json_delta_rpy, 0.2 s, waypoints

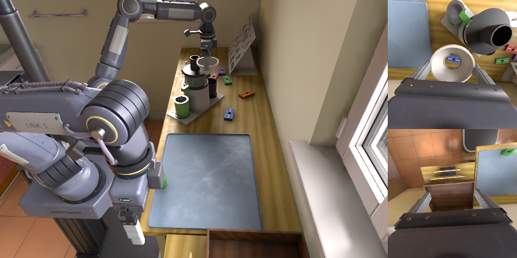R 389 -419 478, 0 0 -100, 0 100 0, 110. L 482 465 331, 0 0 -100, 5 100 0, 101. Base. Camera 519 -694 909, -8 76 -65, 100 7 -5

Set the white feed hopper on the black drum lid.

{"right": {"position": {"x": 0.1, "y": 0.0, "z": 0.0}}, "left": {"position": {"x": -23.2, "y": 36.0, "z": 33.3}, "rotation": {"roll": 0.0, "pitch": 0.1, "yaw": 0.5}, "grip": 0.83}, "base": {"forward": -0.1, "left": 0.2, "turn_left": 0.0}}
